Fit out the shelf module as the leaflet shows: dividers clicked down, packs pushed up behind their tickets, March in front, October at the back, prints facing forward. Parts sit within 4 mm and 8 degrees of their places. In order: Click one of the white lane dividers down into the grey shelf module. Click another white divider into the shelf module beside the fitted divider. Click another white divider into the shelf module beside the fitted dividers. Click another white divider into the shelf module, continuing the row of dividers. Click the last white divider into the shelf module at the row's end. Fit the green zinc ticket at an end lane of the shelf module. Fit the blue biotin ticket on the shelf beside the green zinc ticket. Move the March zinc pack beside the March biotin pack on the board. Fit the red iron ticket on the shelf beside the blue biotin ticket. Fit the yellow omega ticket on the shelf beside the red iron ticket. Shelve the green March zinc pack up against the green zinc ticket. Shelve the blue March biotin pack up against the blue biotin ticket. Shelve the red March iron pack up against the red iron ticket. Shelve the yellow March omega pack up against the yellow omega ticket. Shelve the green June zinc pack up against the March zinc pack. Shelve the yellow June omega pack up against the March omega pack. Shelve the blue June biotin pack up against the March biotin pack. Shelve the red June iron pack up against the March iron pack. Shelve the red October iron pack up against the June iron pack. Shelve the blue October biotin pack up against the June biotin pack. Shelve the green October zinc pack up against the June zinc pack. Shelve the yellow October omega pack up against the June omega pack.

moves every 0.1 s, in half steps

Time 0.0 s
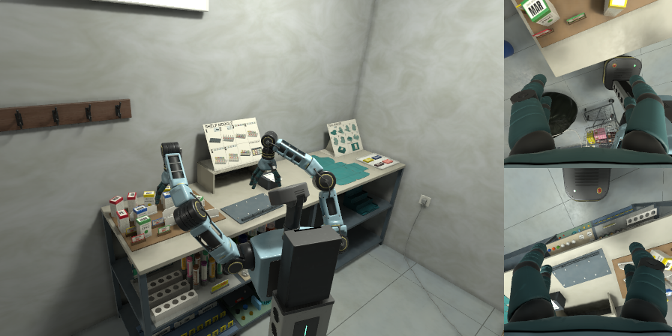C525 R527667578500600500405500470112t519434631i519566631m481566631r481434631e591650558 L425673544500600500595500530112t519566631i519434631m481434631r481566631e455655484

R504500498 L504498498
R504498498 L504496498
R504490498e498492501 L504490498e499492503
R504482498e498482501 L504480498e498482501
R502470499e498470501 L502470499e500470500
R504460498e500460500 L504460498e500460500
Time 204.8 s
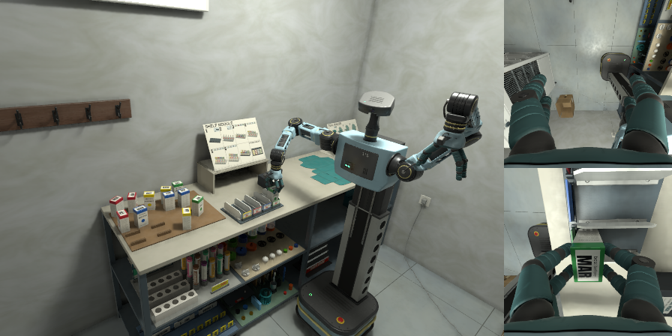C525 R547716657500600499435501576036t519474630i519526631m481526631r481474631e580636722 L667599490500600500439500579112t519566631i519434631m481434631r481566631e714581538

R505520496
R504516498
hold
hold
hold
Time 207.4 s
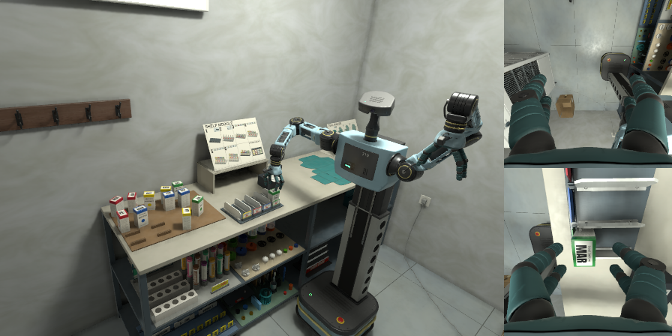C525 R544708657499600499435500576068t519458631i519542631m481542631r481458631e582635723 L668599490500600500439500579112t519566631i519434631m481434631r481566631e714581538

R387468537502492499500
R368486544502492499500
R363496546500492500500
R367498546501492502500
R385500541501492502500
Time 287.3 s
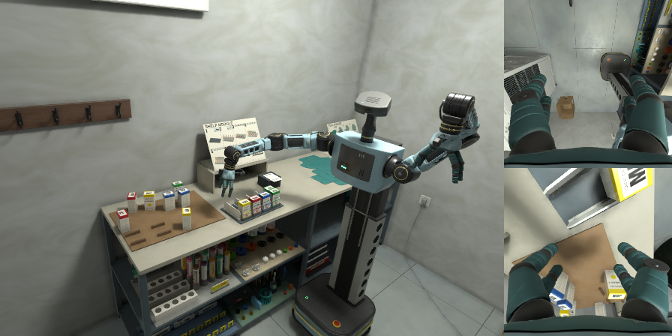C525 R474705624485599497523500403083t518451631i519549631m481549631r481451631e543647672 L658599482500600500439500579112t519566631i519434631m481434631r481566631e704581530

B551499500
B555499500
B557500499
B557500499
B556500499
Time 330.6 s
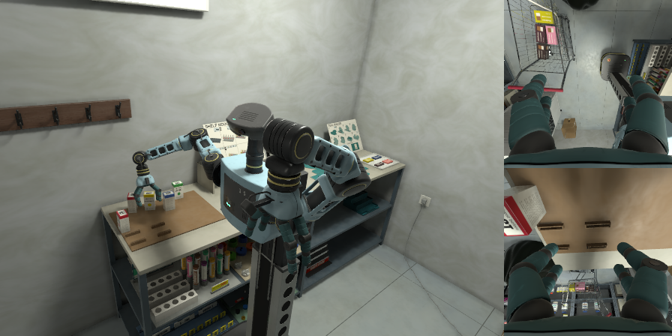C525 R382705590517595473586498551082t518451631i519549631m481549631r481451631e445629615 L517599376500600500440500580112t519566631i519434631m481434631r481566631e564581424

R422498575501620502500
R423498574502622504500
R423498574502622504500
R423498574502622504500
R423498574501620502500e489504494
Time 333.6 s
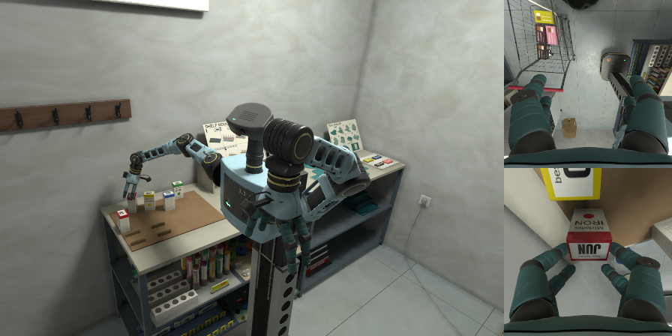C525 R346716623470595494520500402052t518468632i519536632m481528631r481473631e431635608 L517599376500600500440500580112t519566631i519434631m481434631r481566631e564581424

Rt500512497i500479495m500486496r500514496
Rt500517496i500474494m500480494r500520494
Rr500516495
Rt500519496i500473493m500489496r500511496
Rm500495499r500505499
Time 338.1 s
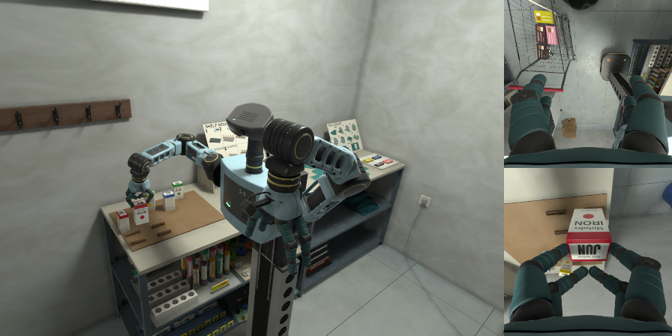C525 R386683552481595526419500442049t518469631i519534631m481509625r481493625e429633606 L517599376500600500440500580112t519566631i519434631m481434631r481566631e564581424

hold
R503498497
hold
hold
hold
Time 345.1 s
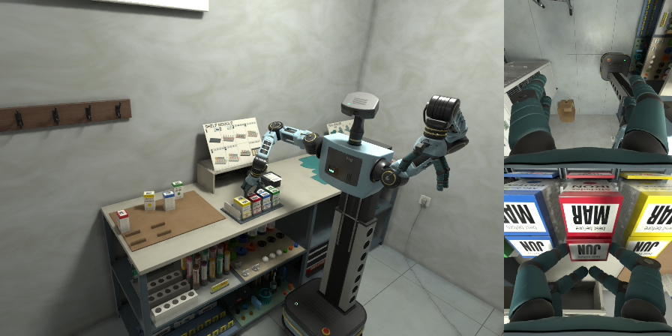C525 R510715643479595524425500434049t518469631i519534631m481509625r481493625e548637697 L640599469500600500440500580112t519566631i519434631m481434631r481566631e687581518

Ri501473493
Ri501473493
Ri501473493
Ri501473493
Ri501473493
Ri501473493
Rt500509499i501486498
R503500501t500501500i500501500
Rt500498500i500502500m500502500r500498500
Rt500496500i500504500m500505501r500495501
Rt500490500i500509500m500519503r500481503
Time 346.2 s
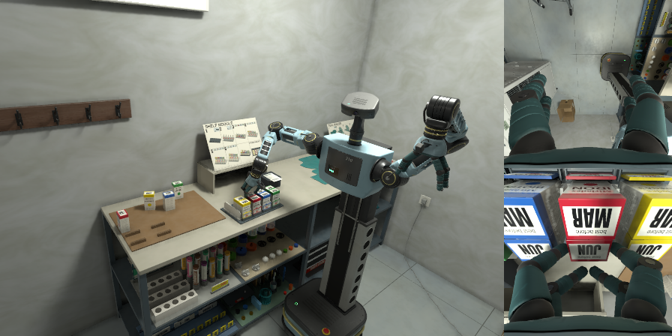C525 R510716643479595524425500434055t518466631i519537631m481510626r481491625e548638697 L640599469500600500440500580112t519566631i519434631m481434631r481566631e687581518

Rt500488500i500511500m500524505r500475505
Rt501489500i500505500m500523504r500476504
Rt501495500i500500499m500516503r500483503
Rt501500500i500498500m500509501r500490501
Rt500502500
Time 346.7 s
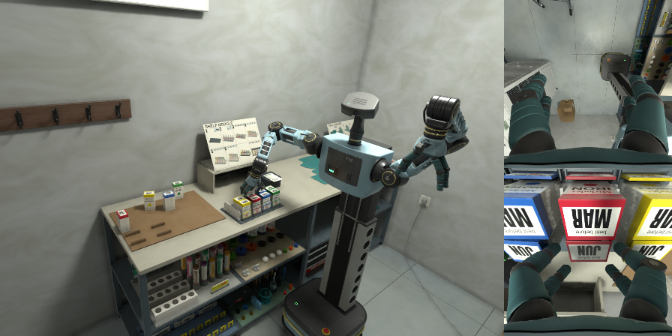C525 R510716643479595524425500434072t519455631i519543631m481536631r481464631e548638697 L640599469500600500440500580112t519566631i519434631m481434631r481566631e687581518

Rm500503500
hold
Rr500499500
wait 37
R501494502
R501484502
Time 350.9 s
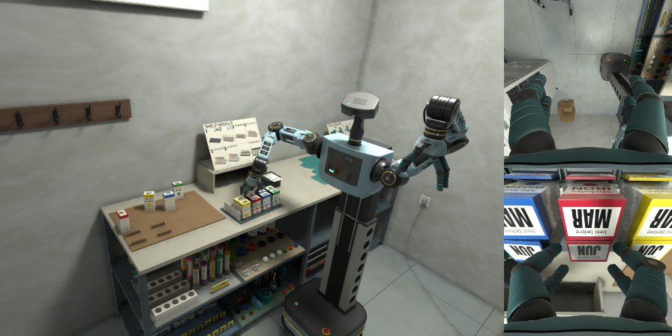C525 R510716643479595524425500434070t519456631i519542631m481539631r481461631e548638697 L640599469500600500440500580112t519566631i519434631m481434631r481566631e687581518

R503476501
R503470501
R503474501i500498500
Ri500497500
Rt500501500
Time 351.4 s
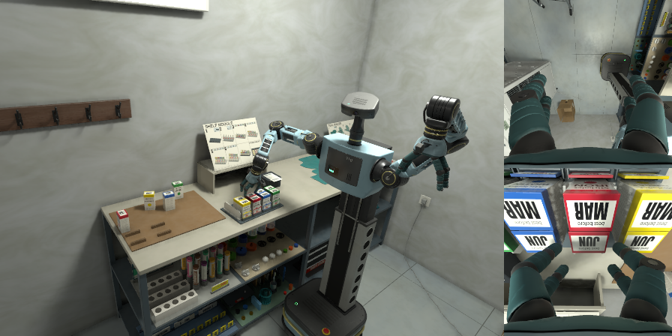C525 R510711643479595524425500434069t519456631i519542631m481539631r481461631e549636698 L640599469500600500440500580112t519566631i519434631m481434631r481566631e687581518

Rt500504500
hold
hold
hold
hold
R497480503500504500500t500491500i500509500m500510500r500490500
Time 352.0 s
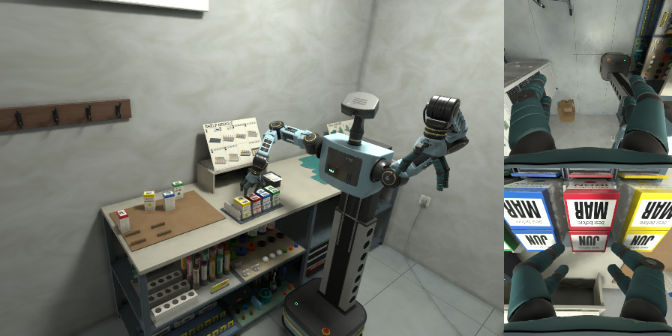C525 R510711643479595524425500434064t519460631i519540631m481539631r481461631e549636698 L640599469500600500440500580112t519566631i519434631m481434631r481566631e687581518

R490464511500514500500
R469460534500544500500r500491500
R448472556500574500500
R431486575499598498500
R423494583500608500500
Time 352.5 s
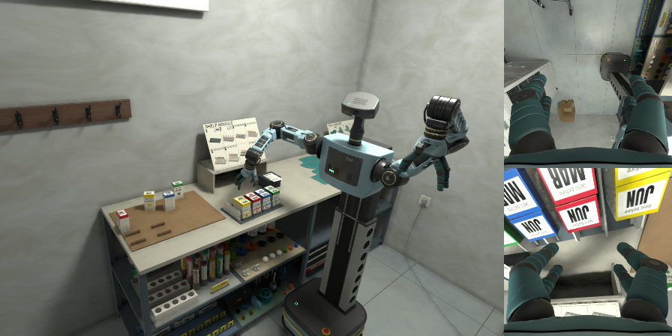C525 R503705650489595529407500462081t519451631i519548631m481548631r481452631e549636698 L640599469500600500440500580112t519566631i519434631m481434631r481566631e687581518

R423498587500610500500
R428498583501606502500
R440498571501590502500
R456498553501568502500
R475498533501540502500
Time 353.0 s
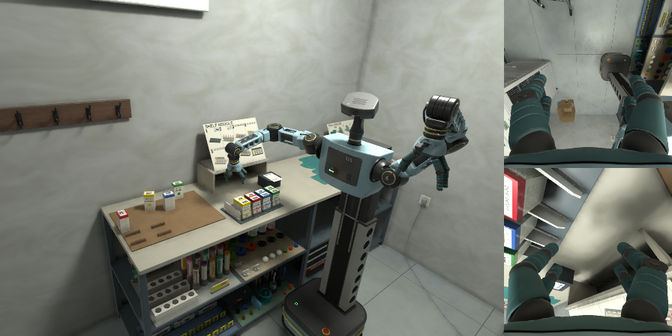C525 R489705666511595529405501531081t519451631i519549631m481549631r481451631e544639694 L640599469500600500440500580112t519566631i519434631m481434631r481566631e687581518

R489498516501520502500
hold
hold
hold
hold
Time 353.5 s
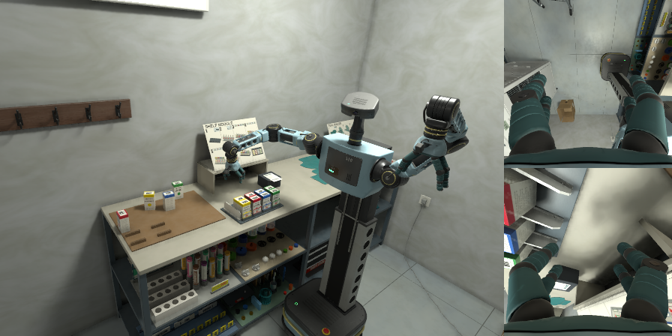C525 R488705668513595529408501539081t519451631i519549631m481549631r481451631e544639693 L640599469500600500440500580112t519566631i519434631m481434631r481566631e687581518

B502500500
B507500500
B514500500
B520500500
B525500500
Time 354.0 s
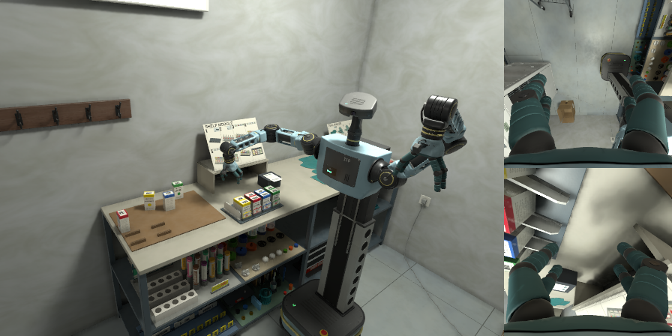C525 R483705664513595529408501539081t519451631i519549631m481549631r481451631e540639690 L636599466500600500440500580112t519566631i519434631m481434631r481566631e683581515

B530500500
B535500501
B540500501
B545501500
B549501500
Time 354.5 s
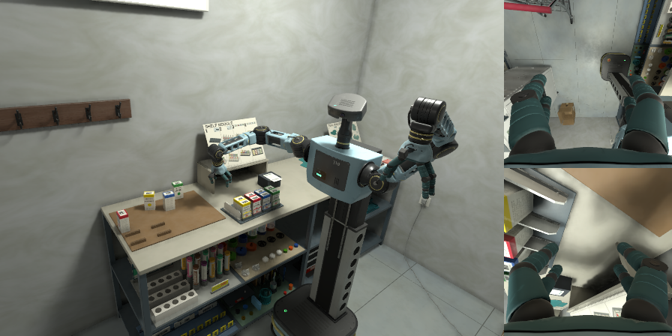C525 R467705651513595529408501539081t519451631i519549631m481549631r481451631e525639678 L619599454500600500440500580112t519566631i519434631m481434631r481566631e668581503

R499500498 B553500501
B556500501
B558500500
B560501500
B562500501
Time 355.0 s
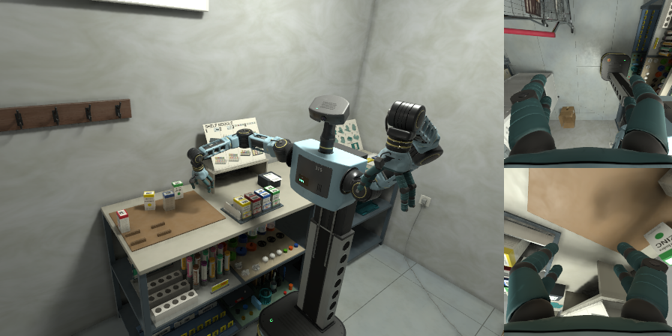C525 R442705633513595529408501539081t519451631i519549631m481549631r481451631e501639660 L595599435500600500439500580112t519566631i519434631m481434631r481566631e645581485

B564500501
B565500500
B565501500
B564501501
B563500501
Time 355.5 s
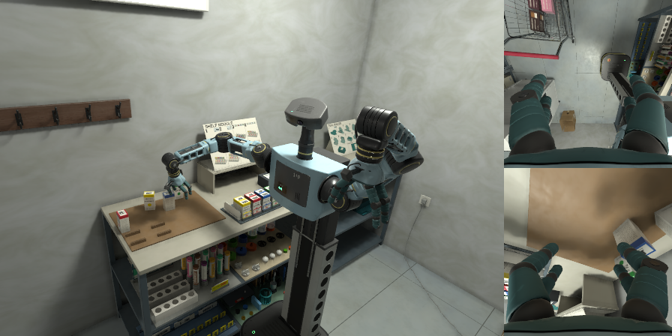C525 R415705611513595529408501538081t519451631i519549631m481549631r481451631e474639639 L569599414500600500439500579112t519566631i519434631m481434631r481566631e618581465

B562500500
B560500500
B558501501
B555500501
B551500500
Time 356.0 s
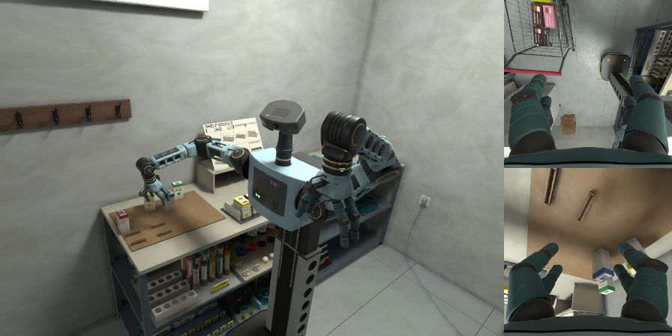C525 R391705592513595529408501538081t519451631i519549631m481549631r481451631e450639620 L545599395500600500439500579112t519566631i519434631m481434631r481566631e594581446

B547500500
B544501501
B539500501
B534500500
B529500500
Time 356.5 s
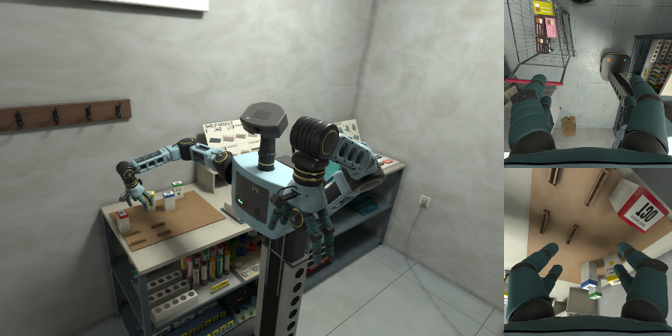C525 R375705579513595529408501538081t519451631i519549631m481549631r481451631e432639607 L529599382500600500439500579112t519566631i519434631m481434631r481566631e577581432

B524501500
B518500500
B512500500
hold
hold
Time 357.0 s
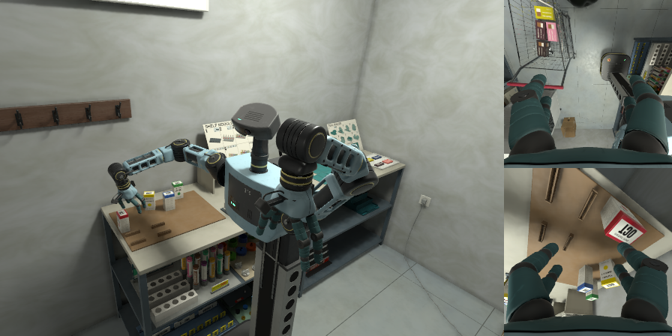C525 R369705575513595529408501538081t519451631i519549631m481549631r481451631e426639601 L523599378500600500439500579112t519566631i519434631m481434631r481566631e571581427

hold
hold
hold
hold
hold
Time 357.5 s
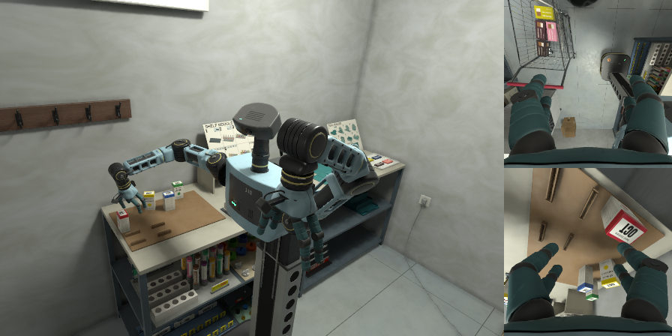C525 R370705575513595529408501538081t519451631i519549631m481549631r481451631e426639601 L524599378500600500439500579112t519566631i519434631m481434631r481566631e570581427

hold
hold
R490498507500516500500
R471500513500534500500
R446502522501562502500
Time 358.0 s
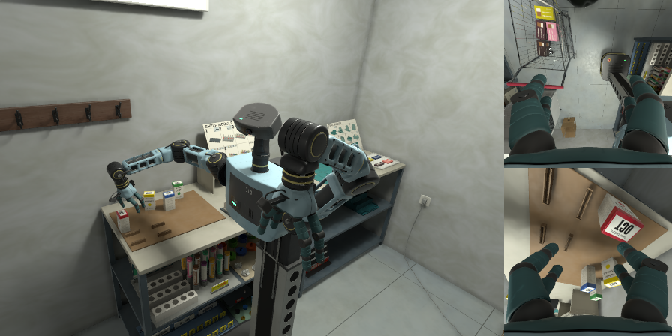C525 R367705577516595527412501548081t519451631i519549631m481549631r481451631e424640600 L524599378500600500439500579112t519566631i519434631m481434631r481566631e570581427

R432508528499578503500
R437520526499574503500
R454528520501556502500
R477524512501532502500
hold
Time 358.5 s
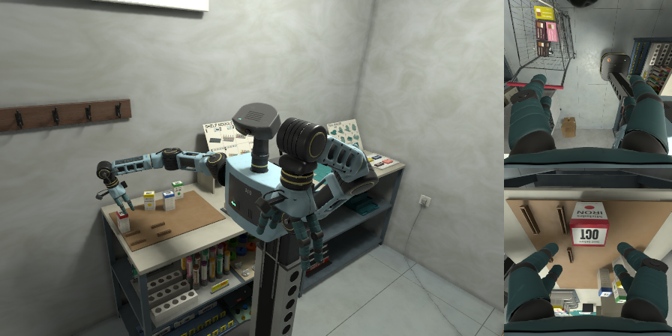C525 R357709581525595518439501579081t519451631i519549631m481549631r481451631e417646589 L524599378500600500439500579112t519566631i519434631m481434631r481566631e571581427

hold
hold
R503498501501500502500
hold
hold
hold
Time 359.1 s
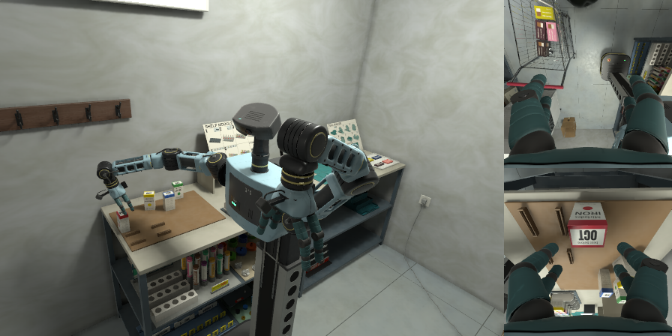C525 R357709581525595518440500580081t519451631i519549631m481549631r481451631e417646589 L524599378500600500439500579112t519566631i519434631m481434631r481566631e570581427

R499514498t500506500i500495500m500494500r500506500
R496528495t500513500i500489500m500488500r500513500
R496540495i500489500m500488500
R499538498t500512500i500489500m500488500r500512500
R502526499t500512500i500489500m500488500r500512500
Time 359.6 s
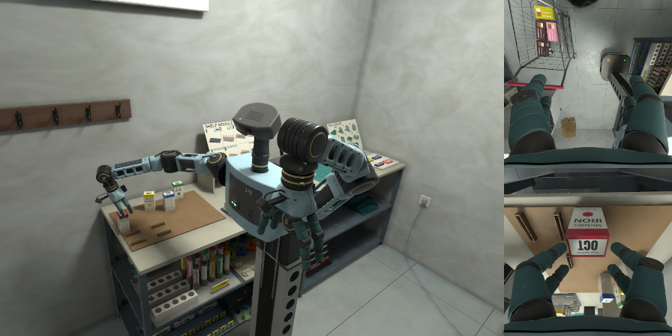C525 R356715580525595518440500580058t519464631i519538631m481537631r481463631e416648586 L524599378500600500439500579112t519566631i519434631m481434631r481566631e570581427

R503514501501500502500t500512500i500488500m500488500r500512500
R503504501t500501500i500499500m500495500r500504500
Rt500505499i500490499m500494499r500506499
Rt500511497i500480496m500487496r500513496
Rt500516496i500474494m500481494r500519494
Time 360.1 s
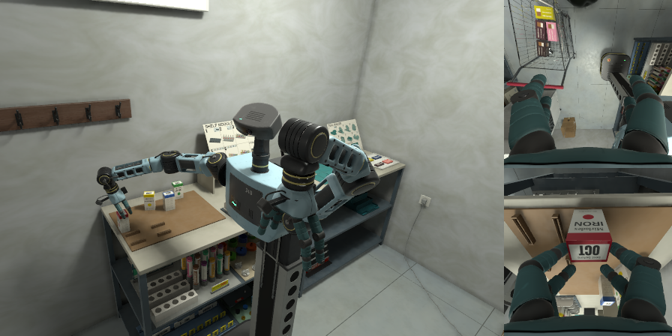C525 R356716580524595519440500580051t519468631i519535631m481525630r481475630e416649586 L524599378500600500439500579112t519566631i519434631m481434631r481566631e570581427

hold
R503500501t500519496i500473493m500488496r500512496
Rm500494498r500506498
R503498501i500472493m500498500r500503500
R503480501
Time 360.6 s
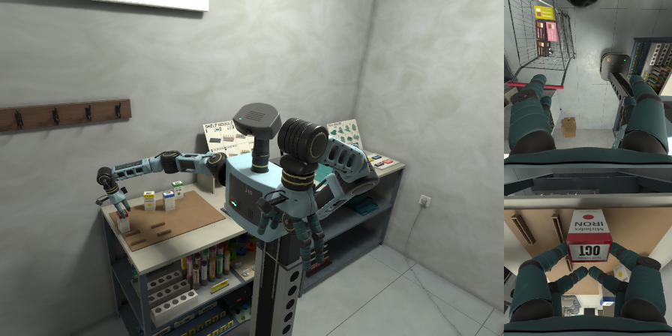C525 R356716580524595519440500580049t519469631i519535631m481508625r481492625e416649586 L524599378500600500439500579112t519566631i519434631m481434631r481566631e570581427

R503458501
R503418501
R504384500
R511356495500488500500
R523348488500472500500
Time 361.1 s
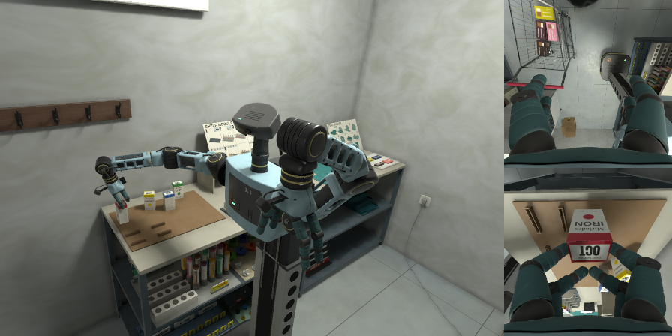C525 R356700580523595519439499579049t519469631i519535631m481508626r481492626e417644590 L524599379500600500439500579112t519566631i519434631m481434631r481566631e570581427

R545376478501440497500
R566414466501410497500
R580454458501390497500
R585478455501380497500
R587494454501378497500
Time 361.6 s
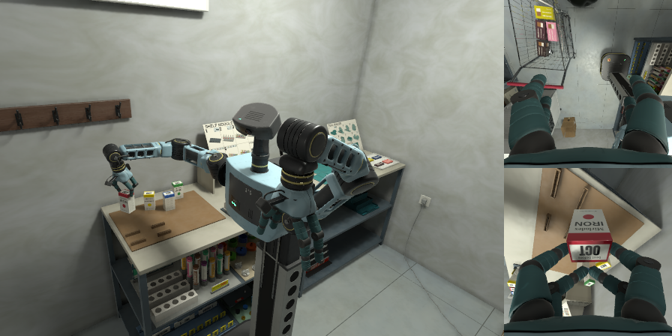C525 R367683574508595530405498531049t519469631i519535631m481508626r481493626e425637601 L524599378500600500439500579112t519566631i519434631m481434631r481566631e570581427

R587498454501376497500
R588500456500378496500
R584500458500382496500e562474545
R572500465500402496500
R556500473498424496500
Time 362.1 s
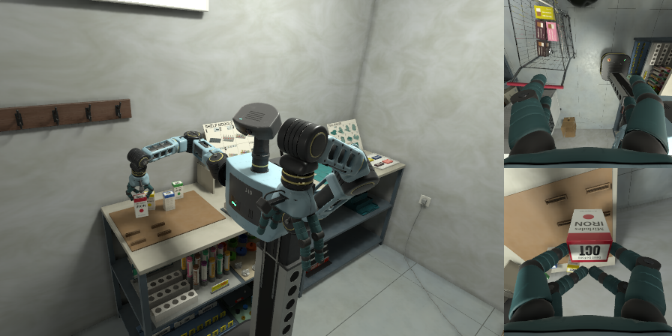C525 R383683565483595528413499451049t519469631i519535631m481508626r481493626e438631611 L524599378500600500439500579112t519566631i519434631m481434631r481566631e570581427

R534500483498454496500
hold
R505500498499492498500
R503500501
hold
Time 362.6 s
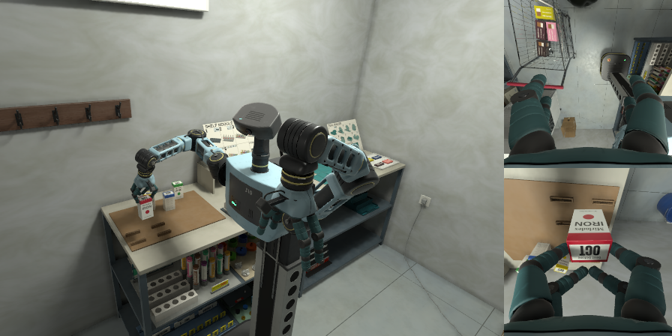C525 R387683563480595524425500434049t519469631i519535631m481508626r481493626e441630613 L524599378500600500439500579112t519566631i519434631m481434631r481566631e570581427

hold
B498500500
B493500500
B486500500
B478500500
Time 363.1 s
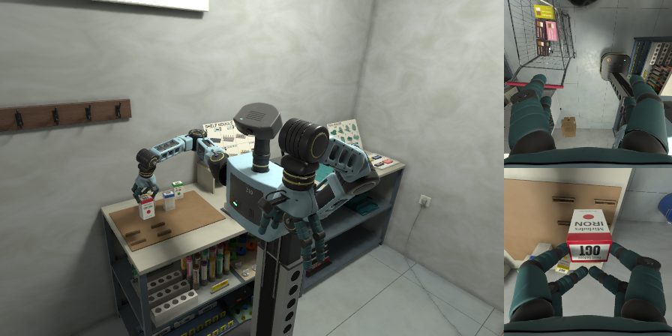C525 R388683564480595524424500434049t519469631i519535631m481508626r481493626e444630615 L525599379500600500439500579112t519566631i519434631m481434631r481566631e573581429

B470500500
B462500500
B456500499
B450500499
B444500500
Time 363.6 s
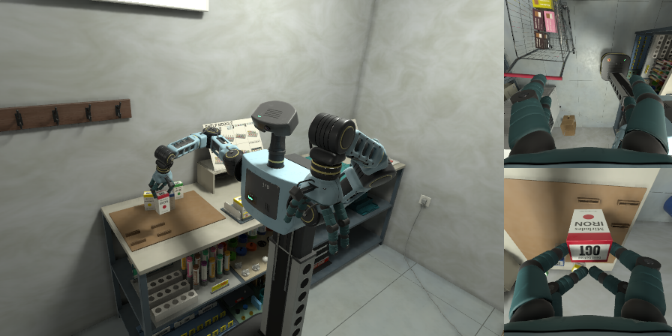C525 R405683577480595524424500435049t519469631i519535631m481508626r481493626e460629627 L542599392500600500439500579112t519566631i519434631m481434631r481566631e589581441

B439500500
B435500499
B432500499
B429500500
B427500500
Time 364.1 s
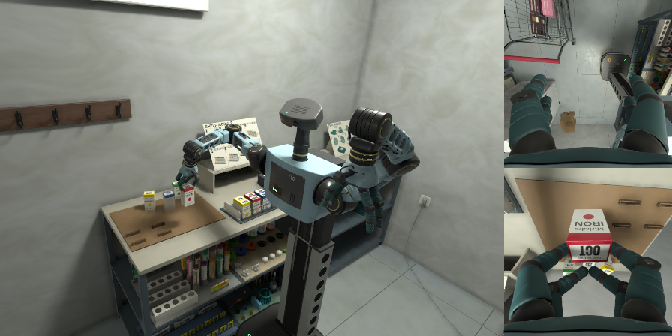C525 R432683598480595524424500435049t519469631i519535631m481508626r481493626e487630648 L569599414500600500439500579112t519566631i519434631m481434631r481566631e616581462

B426500499
B427500499
B427500499
B429500500
B431500500
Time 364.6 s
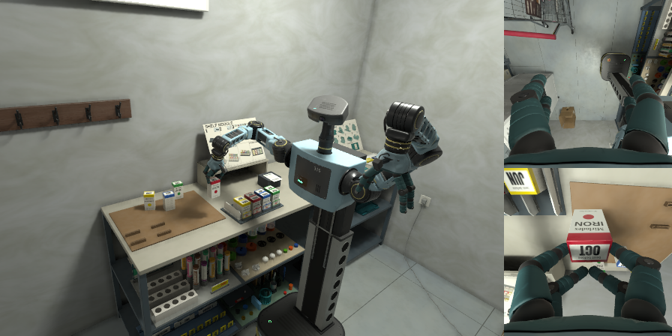C525 R463683622480595524424500435049t519469631i519535631m481508626r481493626e517630672 L599599437500600500439500579112t519566631i519434631m481434631r481566631e646581485

B434500499
B438500499
B444500500
B449500500
B455500499
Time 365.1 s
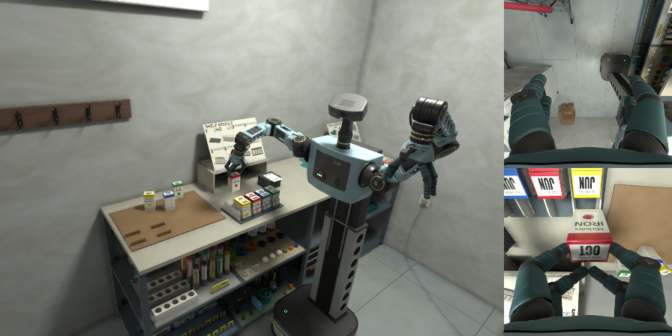C525 R488683641480595523424500435049t519469631i519535631m481508626r481493626e542630691 L624599456500600500439500580112t519566631i519434631m481434631r481566631e670581504

B461500499
B468500500
B476500500
B484500500
B492500500
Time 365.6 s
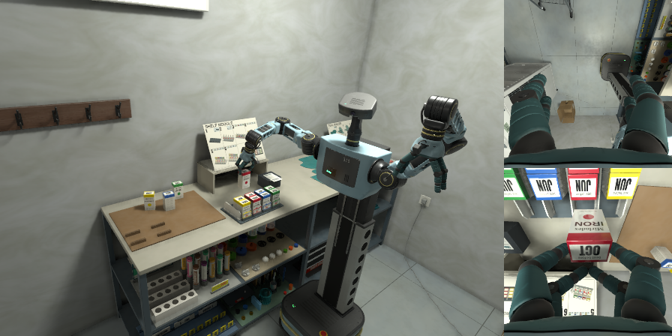C525 R501683651480595523424500435049t519469631i519535631m481508626r481493626e555630700 L637599466500600500440500580112t519566631i519434631m481434631r481566631e682581513

hold
hold
hold
hold
hold
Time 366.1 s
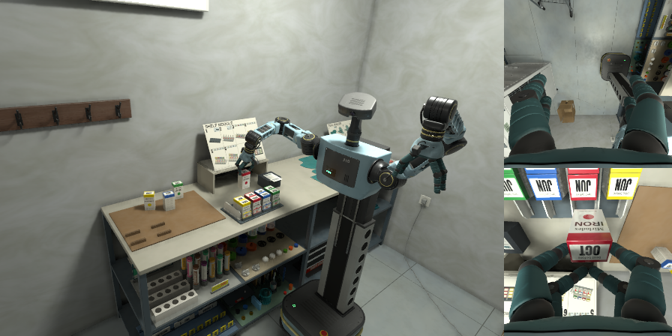C525 R500683651480595524424500435049t519469631i519535631m481508626r481493626e555630701 L636599465500600500440500580112t519566631i519434631m481434631r481566631e683581514

hold
hold
hold
R503502501
R507516506
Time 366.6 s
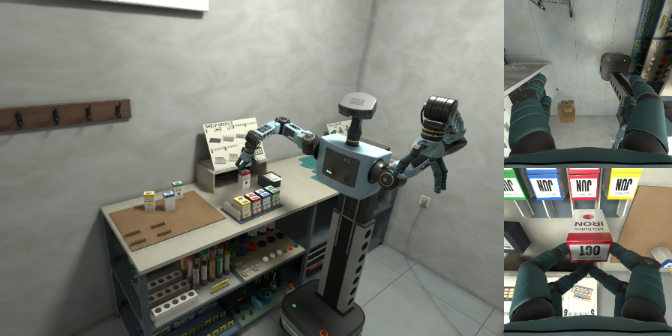C525 R500683651480595524424500435049t519469631i519535631m481508626r481493626e555630701 L636599465500600500440500580112t519566631i519434631m481434631r481566631e683581514

R514528511499500503500
R513526510
R510516507
hold
hold
